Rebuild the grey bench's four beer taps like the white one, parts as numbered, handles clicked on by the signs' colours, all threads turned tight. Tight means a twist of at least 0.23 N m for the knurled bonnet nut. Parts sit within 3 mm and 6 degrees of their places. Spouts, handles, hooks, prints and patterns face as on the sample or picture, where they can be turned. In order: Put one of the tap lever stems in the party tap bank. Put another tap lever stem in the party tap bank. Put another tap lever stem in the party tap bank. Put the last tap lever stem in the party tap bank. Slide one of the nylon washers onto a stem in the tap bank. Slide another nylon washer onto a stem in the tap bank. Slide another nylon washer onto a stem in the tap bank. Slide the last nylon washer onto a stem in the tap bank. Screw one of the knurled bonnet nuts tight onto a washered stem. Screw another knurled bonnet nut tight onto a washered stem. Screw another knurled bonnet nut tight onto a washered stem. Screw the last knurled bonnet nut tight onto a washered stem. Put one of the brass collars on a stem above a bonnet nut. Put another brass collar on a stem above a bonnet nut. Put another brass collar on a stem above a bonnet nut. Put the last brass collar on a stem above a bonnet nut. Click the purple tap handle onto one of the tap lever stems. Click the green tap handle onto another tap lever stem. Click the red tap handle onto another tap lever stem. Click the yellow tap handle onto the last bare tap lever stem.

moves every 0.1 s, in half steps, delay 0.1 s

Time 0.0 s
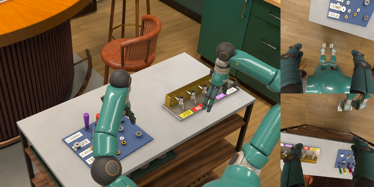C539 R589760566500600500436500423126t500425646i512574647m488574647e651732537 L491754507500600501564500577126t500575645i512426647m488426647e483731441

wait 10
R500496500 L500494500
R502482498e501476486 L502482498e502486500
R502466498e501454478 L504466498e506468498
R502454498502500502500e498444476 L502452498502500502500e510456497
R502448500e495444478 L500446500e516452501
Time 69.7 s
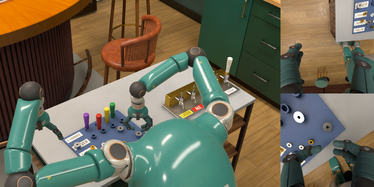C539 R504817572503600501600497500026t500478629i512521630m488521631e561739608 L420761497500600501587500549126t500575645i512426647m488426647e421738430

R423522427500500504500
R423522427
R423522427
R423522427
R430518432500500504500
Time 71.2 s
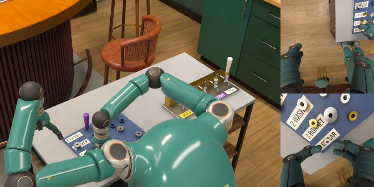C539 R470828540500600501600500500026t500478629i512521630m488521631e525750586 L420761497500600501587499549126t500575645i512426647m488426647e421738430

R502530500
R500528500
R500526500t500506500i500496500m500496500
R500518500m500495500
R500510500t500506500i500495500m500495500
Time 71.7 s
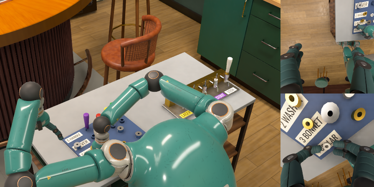C539 R471835539500600501600500500025t500479630i512521630m488521631e524754585 L420761497500600501587500549126t500575645i512426647m488426647e421738430

Ri500495500m500495500
Rt500502500i500495500m500495500
Rt500502500i500495500m500495500
Rt500503500i500495500m500495500
Rt500499500i500501500m500499500
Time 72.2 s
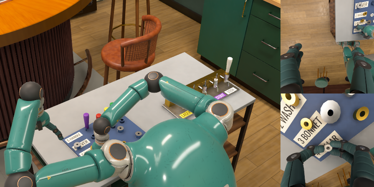C539 R471836539500600501600500500012t500485629i512514630m488513631e524755585 L420761497500600501587500549126t500575645i512426647m488426647e421738430

Rt500501498i500499499m500499499
Rt500502498m500498499
Rm500499499
hold
Ri500498500m500498500
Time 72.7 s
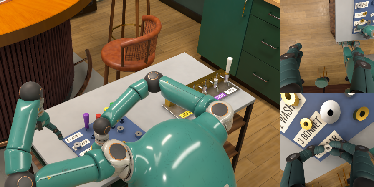C539 R471836539500600501600500500011t500485629i512513630m488513630e524755585 L420761497500600501587500549126t500575645i512426647m488426647e421738430

R500498500
R500488500
R504478504i500498499m500498499
R519470519i500498499m500497499e519474521
R536468538e536468538
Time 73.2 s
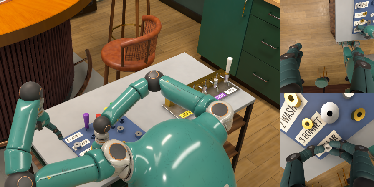C539 R472833540500600501600500500010t500485629i512513631m488512631e526751587 L420761496500600501587499549126t500575645i512426647m488426647e421738430

R554468559e555468553
R567470572500498498500t500503500e572470560
R571472576m500498498
R573472576500498496500
R573474576500498496500m500497498
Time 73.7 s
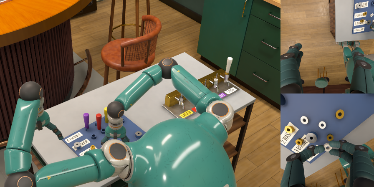C539 R488825557500600501600500501010t500485630i512513631m488512631e546744603 L420761497500600501587499549126t500575645i512426647m488426647e421738430

R573472578500498496500t500503498
R573472578500498496500
R573472578500496496500e598474526
R573472576i500497499
R571470576502498498500
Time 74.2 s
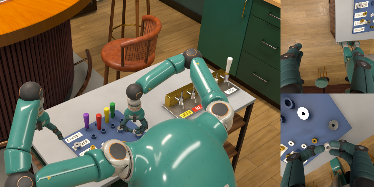C539 R509817578503600500600497504010t500485630i512513631m488512631e574738611 L420761497500600501587499549126t500575645i512426647m488426647e421738430

R571470576502498496500
R573472576500498496500
R573472578500498496500
R571472578e587488484
R571472578502496498500e583484481
